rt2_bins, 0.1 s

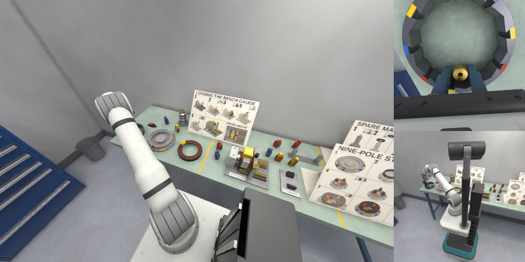R 632 -355 22, 0 1 -100, -99 17 1, 32. Base. Head -69 44. Camera -47 73 691, 25 -67 -70, -94 -35 0

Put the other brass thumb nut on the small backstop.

0 128 128 128 128 128 128 182 128 128 128 128 128
